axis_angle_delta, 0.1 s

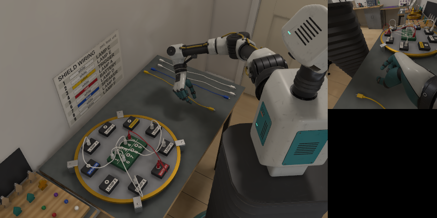R 194 -484 101, -54 38 -75, 59 81 -2, 13, tips 15 27 124, 15 66 125, 6 43 74, -10 40 66, -21 39 60. Base. Camera 394 565 1142, -4 -69 -72, -100 6 0

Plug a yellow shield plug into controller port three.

position: -3.9 -3.3 -2.2; rotation: -0.13 -0.49 0.86 4.1; gripper: 1.3; thumb: 0.0 0.0 0.0; index: 0.0 0.0 0.0; middle: 0.0 0.0 0.0; ring: 0.0 0.0 0.1; little: 0.1 0.0 0.0
base: 0.0 0.0 0.0
